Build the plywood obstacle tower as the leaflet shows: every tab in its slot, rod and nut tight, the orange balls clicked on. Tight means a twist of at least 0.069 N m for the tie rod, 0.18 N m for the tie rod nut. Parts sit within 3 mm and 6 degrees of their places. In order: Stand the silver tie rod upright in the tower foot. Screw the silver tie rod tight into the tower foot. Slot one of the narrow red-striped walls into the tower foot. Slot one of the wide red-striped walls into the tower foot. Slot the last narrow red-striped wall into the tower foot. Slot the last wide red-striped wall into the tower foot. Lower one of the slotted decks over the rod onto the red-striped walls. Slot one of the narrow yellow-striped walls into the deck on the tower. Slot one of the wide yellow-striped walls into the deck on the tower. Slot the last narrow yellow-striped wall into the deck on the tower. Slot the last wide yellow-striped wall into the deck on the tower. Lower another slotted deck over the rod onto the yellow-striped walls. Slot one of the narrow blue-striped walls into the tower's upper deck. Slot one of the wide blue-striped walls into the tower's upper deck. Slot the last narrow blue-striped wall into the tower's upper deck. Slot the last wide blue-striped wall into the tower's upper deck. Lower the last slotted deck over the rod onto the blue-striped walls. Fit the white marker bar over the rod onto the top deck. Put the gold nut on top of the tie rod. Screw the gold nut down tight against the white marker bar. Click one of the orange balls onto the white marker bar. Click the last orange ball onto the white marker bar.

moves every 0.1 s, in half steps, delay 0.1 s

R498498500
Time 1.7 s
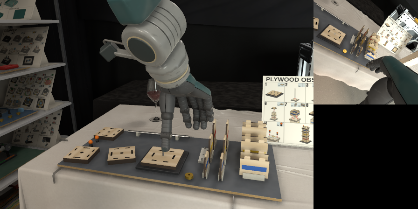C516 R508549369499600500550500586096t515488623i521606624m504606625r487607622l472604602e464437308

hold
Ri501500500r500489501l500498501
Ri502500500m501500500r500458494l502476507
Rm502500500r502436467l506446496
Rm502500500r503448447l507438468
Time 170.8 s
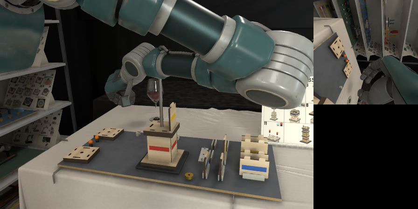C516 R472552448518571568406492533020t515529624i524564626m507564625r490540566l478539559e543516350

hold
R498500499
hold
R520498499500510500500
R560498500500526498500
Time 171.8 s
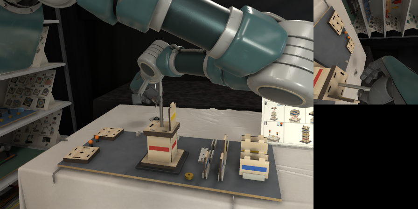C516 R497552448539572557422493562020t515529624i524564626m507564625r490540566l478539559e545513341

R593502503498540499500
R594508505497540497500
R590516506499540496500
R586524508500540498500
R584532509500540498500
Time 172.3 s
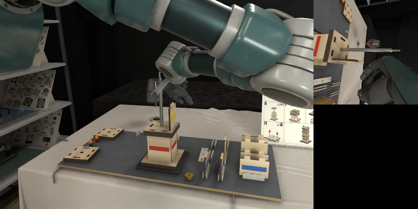C516 R523555449557572538449495586020t515529624i524564626m507564625r490540566l478539559e545512337

R580542510498540499500
R579548512497538497500
R577552515497538497500
R577556515500540498500
R577558513500540498500
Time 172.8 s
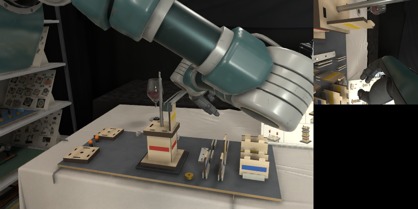C516 R545568452567573514482498598020t515529624i524564626m507564625r490540566l478539559e540521341

R577558513499540496500
R577556515499540496500
R577556515498538499500e473530558
R579556514498538499500e472522566
R580556516500538498500
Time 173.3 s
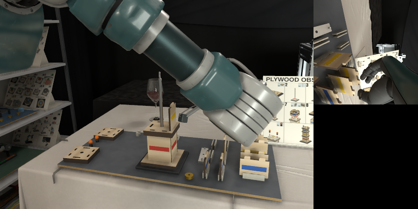C516 R566583454568572488518500598020t515529624i524564626m507564625r490540566l478539559e532531353

R558542511500530498500
R526518506
hold
hold
R496498499
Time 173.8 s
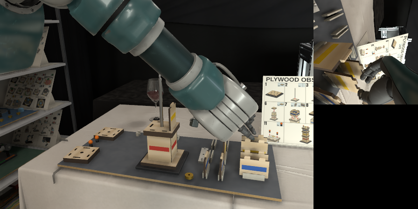C516 R576591456566571476534501594020t515529624i524564626m507564625r490540566l478539559e527534364

hold
hold
R496498501
hold
hold
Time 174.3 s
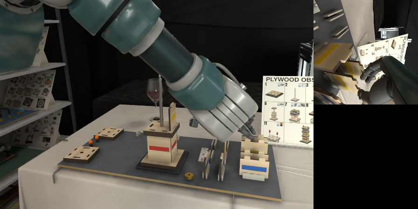C516 R576591456566571476534500594020t515529624i524564626m507564625r490540566l478539559e527534364

R498500499t500501500i500498499
R498516499t500505500i500494499m500495500
R496532499i500494500
R496540499t500505500
R496538499t500505500i500496500m500495500
R497524497t500505500i500494500m500495500
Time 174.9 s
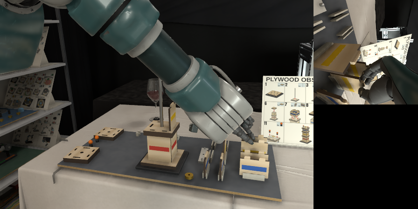C516 R576596456566571476534501594010t515534624i524559626m507560625r490540566l478539559e525536366

Rt500505500m500495500
Rt500501500i500494500m499495500
Rt500504499i500498499m499499500
Rt501509497i499497498m499498498r500500498l501500499
R500496498t502514495i498496497m500497497r500500497l501500497
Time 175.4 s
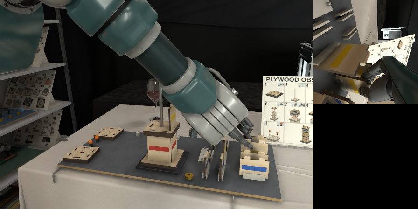C516 R576600456566571476534500594003t515536625i524554626m506554626r490540566l478539559e524537367

R498478499i498494497m500496497
R498458499t501512496m500494498r500500497l501500497
R498448500i499493498r500500497l501500498
R498450499l501500498
R496468501r500500497l500500498
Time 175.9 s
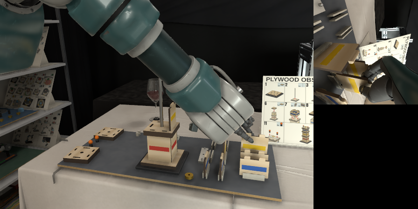C516 R576593456566571476534500594001t515539624i524555625m506555625r490540562l479539556e526535365

R498486499
Rr500500497l500500498
hold
hold
Rr499501498l500501499
hold
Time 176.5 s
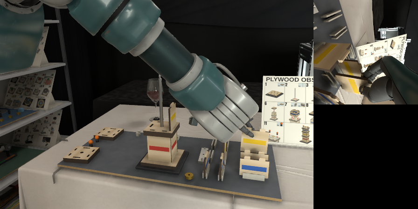C516 R576589456566571476534500594001t515538624i524555626m507555626r490540557l479540552e527534364

R498498499
hold
Rt501511496m499494497r500502499l500501499
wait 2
R485458495
R465420490
R439416484501500498500e520488473
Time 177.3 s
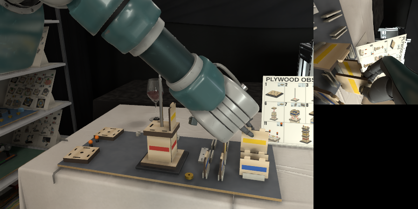C516 R575587455566571476534500594001t515538624i524554626m506555625r490542556l478541551e528534363

R416438477e509498475
R401456474500500498500e497508480
R398464475e489514486
R396468475500500498500e484516492
R395468473
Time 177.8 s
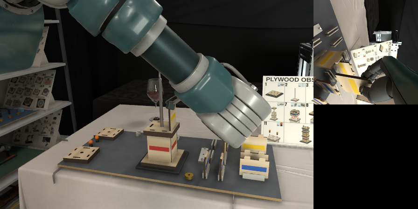C516 R555571450567570477533499594001t515538624i524554626m506555625r490543556l478541551e529534357

R395468473501500498500
R395468473
R394468476
R394468478500500498500
R392472486
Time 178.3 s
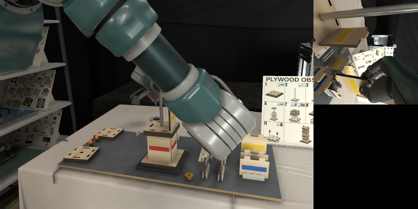C516 R529563444568570478533497594001t515538624i524554626m506555625r490543556l478541551e523540357

R393474499500500498500e454524550
R396480520501500498500e443522565
R402486539e416532563
R410502556e387540551
R424514561500500498500e393532544
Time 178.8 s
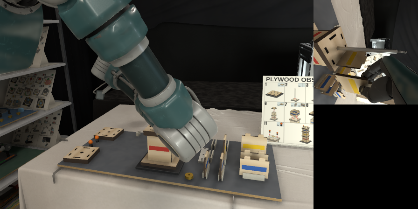C516 R503557446569569479532496594001t515538624i524554626m506555625r490543556l478541551e508547370

R459524553e437512531
R493528539
R507520519
R503508505
hold
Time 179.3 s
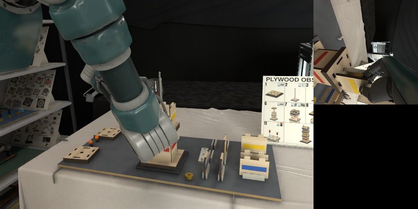C516 R494562458570568479533496594001t515538624i524554626m506555625r490543556l478541551e493551377

hold
R497502503
R497504505500498500500
R497504503
R496504501i498493497l500501500
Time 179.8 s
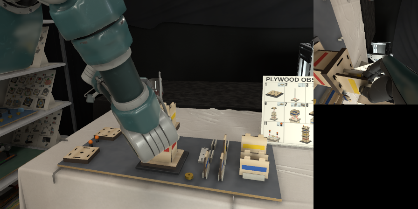C516 R494563459570568480532496595001t515538624i524554626m506555625r490543556l478541551e493551377

R498506499
R498508499
R498512499
R498514499
hold
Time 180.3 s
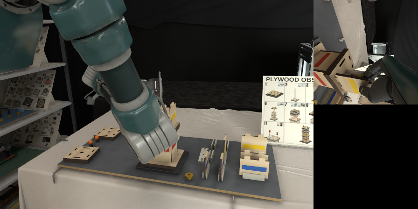C516 R494565459570568480532496595001t514538624i524554625m506555625r490543556l478542551e493551376

R498502499
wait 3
R498498499t501508498i499495499m500496498
R496496499t500503499i500498499m500499499
R496494501t500499500i500501500m500501500
R496488501t500499500m500501500
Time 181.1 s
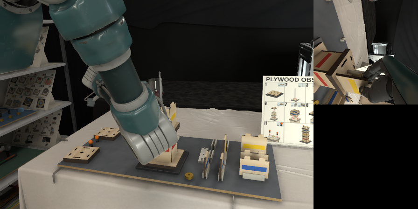C516 R493566459570569480532496595003t514537624i524554626m506555625r490543556l478542551e492551376

R490464502t500498500i500502500m500502500
R486438501t500498500i500502500m500503500
R484420500500498500500t500495500i500506500m500506500r500499501l500499501
R487422489498494500500t501494500i500508500m500507500r500497503
R492444457499484502500r500498506l501498505
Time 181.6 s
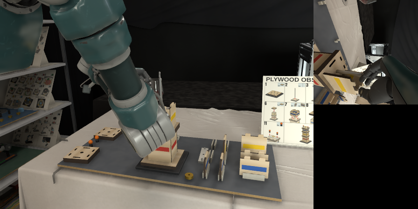C516 R491553460570569481531496595012t514533625i524559625m506560625r490542556l478542551e492550381

R497474425497472505500r500499504l501499503e520522429
R505494417495464505500r500500503l501499506e511532399
R517504432495462505500r500500502e519522397
R534510459495464505500r500500502l500499504
R549514480495464505500r500500502l500500502
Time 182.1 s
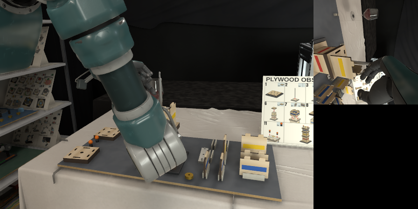C516 R493548444570572498503499600020t515529624i524564625m506564625r490540562l479540558e496554364

R562518500496464507500r500500502
R568520511496464507500r500500502l501500501
R574520519496464507500r500500502
R577522523496462507500
R580524526496462507500
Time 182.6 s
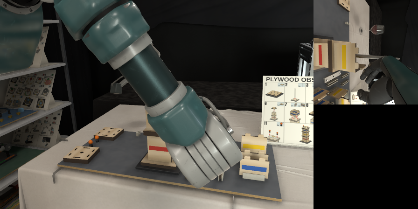C516 R511553446563576517471503596020t515529624i524564625m506564625r490540565l479539560e516546347

R582522526496462507500
R583522528496464507500
R583522528497464507500
R583522528497462507500
R585522527496462507500
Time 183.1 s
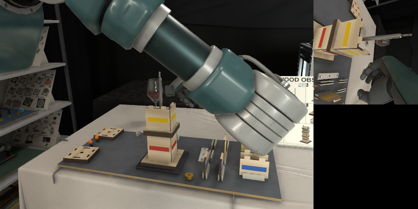C516 R532560454550580533440504580020t515529624i524564625m506564625r490540566l479539560e534529341

R585524527496464507500
R580528526496464507500e512484540
R569532523496464507500
R556540520497462507500
R540554513497462507500
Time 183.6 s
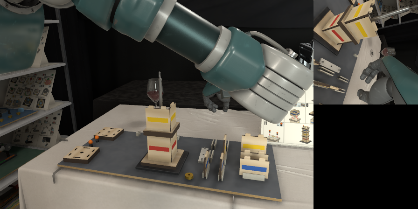C516 R553569462530585544416502553020t515529624i524564625m506564625r490540566l479539560e540521352

R524570507497464505500
R509588502497470505500
R500592500497480503500
R496562499498490500500
R498522499
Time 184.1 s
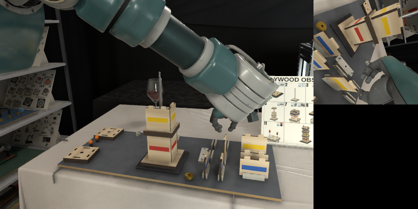C516 R556589464516587547406499533020t515529624i524564625m506564625r490540566l479539560e534526366

hold
hold
R497516497t500503500i500497500m500497500
R498532499t500505500i500495500m500495500
R496542499t500505500i500495500
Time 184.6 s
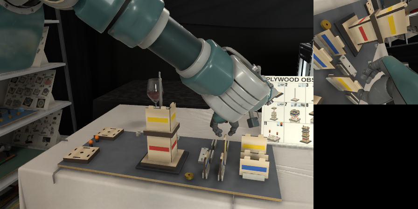C516 R556592463516587547406499533017t515530625i524563626m506563625r490540566l479539560e533526368

R496536499t500505500i500494500m500495500
R497524497t500505500i500494500m500495500
Rt500505500i500494500m500495500
Rt500505500i500494500m500495500
Rt500500499i500499500m500497500
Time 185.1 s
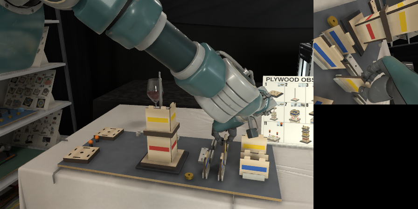C516 R556599463516587547406499533004t515537625i524555626m506556626r490540566l479539560e530528372

Rt500506498i499497499m500498499l500500499
R498494499t501511496i498495497m500497497r500501498l500500498
R496476499t501514495i498494497m500496497r500500497l500500497
R498458499t501513496l501500497
R497448497r500500497
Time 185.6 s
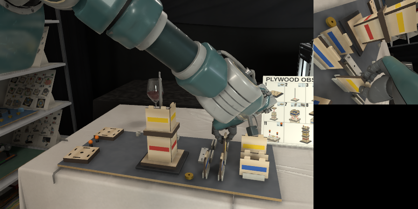C516 R556596463516587547406500533002t515538624i524555626m506555625r490540564l479539558e531528371

R497450497i499493498r500500497l501501498
R496468499m499495498l500500498
Rr500500497l500500498
Rl500500498
hold
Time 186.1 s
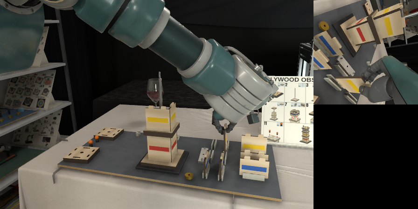C516 R556588463516587547406500533001t515538624i524554626m506555625r490540560l479540554e534526367

R495490497r500501498l500501498
R486454493e517486477
R473416488e529476456
R450404479r499501498l500501499e529476442
R428416472e522480437
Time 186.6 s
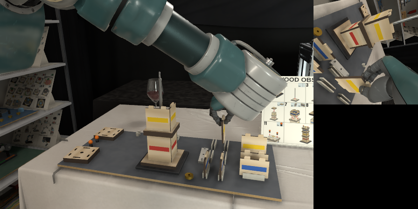C516 R553577462517587547406500533001t515538624i524554626m506555625r490541558l479541552e537524361

R417428468500500502500e519480440
R412434467m500494497r500502499
R408438466501500504500
R408436466
R410436466
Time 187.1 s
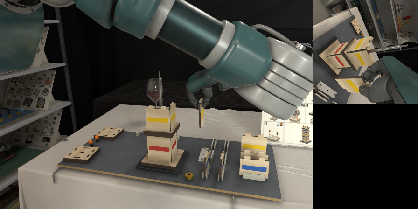C516 R531559454516587547406499534001t515538624i524554626m506555625r490543556l478541551e542518346

R410436468500500502500
R410438466
R408436466500500502500
R407436471
R410436482500500502500
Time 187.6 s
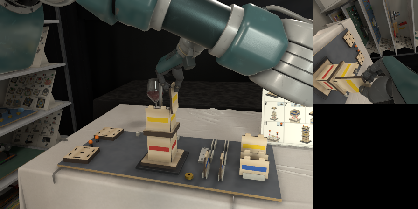C516 R508542445515587548406498534001t515538624i524554626m506555625r490543556l478541551e545511339

R416442511501500504500
R429450546
R455470580
R480492599500500502500
R494524598
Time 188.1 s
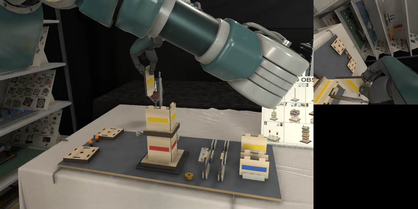C516 R491531456514587548406496534001t515538624i524554626m506555625r490543556l478541551e542517356

R498554581
R499584548
R498604517t503511496i498493497
R500614500
R499608496
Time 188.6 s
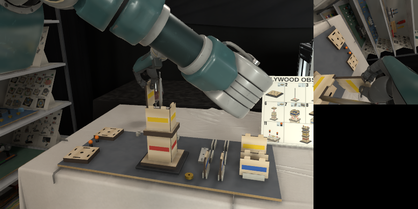C516 R491550470513587548406495534001t515538624i524554626m506555625r490543556l478541551e534525368

R498568499
R498526499
R498500499
hold
hold
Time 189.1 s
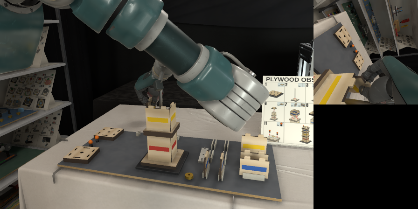C516 R491561470513587548406495534001t515538624i524554626m506555625r490543556l478541551e532529364

hold
R495502497
R495504495
R495504495
R497504497
R498506499
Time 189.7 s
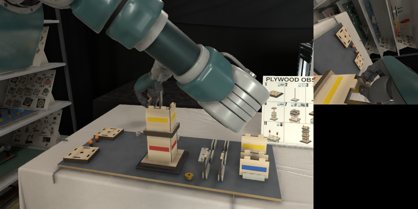C516 R491562469513587548406495534001t515538624i524554626m506555625r490543556l478541551e532530363

R498508499
R496510499
R496512499
R498508499
hold
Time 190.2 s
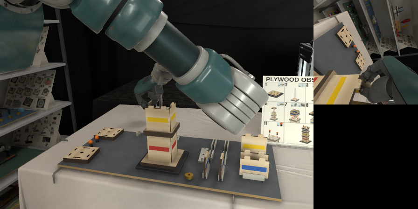C516 R491565469513587548406495534001t515538624i524554625m506555625r490543556l478541551e531531363

hold
R498500499
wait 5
Rt501506498i499497499m500498499
R498498499t501500500i500499500m500499500
R496494499t500499500i500501500m500501500
R495488497t500499500i500502500m500502500
R494462491t500498500i500502500m500503500
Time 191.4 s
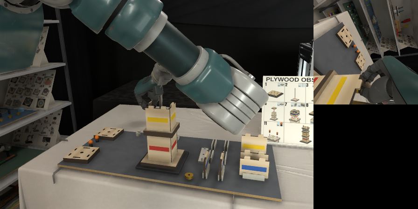C516 R491565469513587548406495534004t515536625i524555626m506556625r490543556l478541551e531531363

R494436483t500498500i500503500m500503500
R493422471500504500500t500493500i500508500m500507500r500498504l500499502
R494428458500510500500t500495500l501498505
R496452429500522500500t500496500r500498507l500499504
R499480408500534500500m500502500
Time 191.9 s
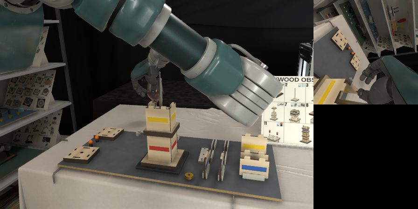C516 R490548460517587547409495542019t515530624i524564626m506564625r490541560l478540555e537525357

R509500407498538499500l500500502
R523510425498538499500r500500502e505492419
R542520453498540499500r500500502
R559528478498540500500r500500502l500500502
R574532501500540500500r500500502
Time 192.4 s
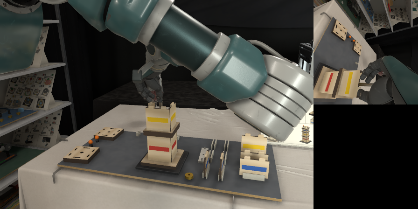C516 R499551443532587537429496571020t515530624i524564626m506564625r490541565l478540557e538523338

R586536515500540498500
R592540524498538499500l501500501
R595540529498538499500
R596540531500538498500
R596538531500538498500l500499501
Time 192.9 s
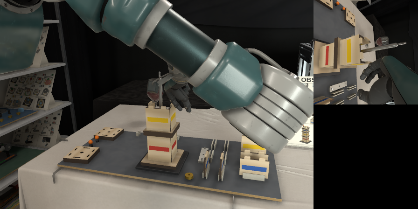C516 R522561448542588524455497589020t515529624i524564626m506564625r490541566l479540559e536526337

R596540531500538498500
R596540531500540498500
R596540531500540498500
R596538531499538496500
R598538532499538496500
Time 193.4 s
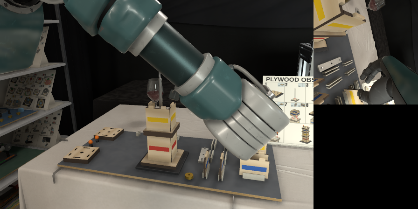C516 R548572455548588507489499599020t515529624i524564626m506564625r490541566l478539560e531533345

R598538532500538498500
R596540533500538498500
R596540531500538498500
R589550530500536498500
R576554525500530498500
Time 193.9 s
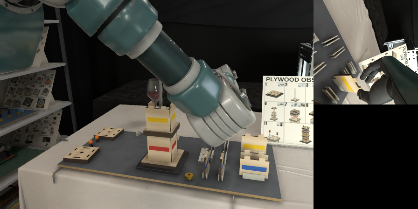C516 R574583463547587489523500597020t515529624i524564626m506564625r490541566l478539560e526536363

R543538517500518498500
hold
R498496500
hold
hold
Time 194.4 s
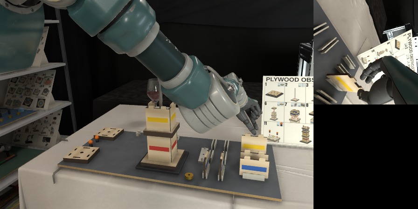C516 R582590465546587483534500594020t515529624i524564626m506564625r490541566l478539560e523535374

hold
hold
hold
hold
R498514500498500500500t500505500i500494500m500495500
R499532502
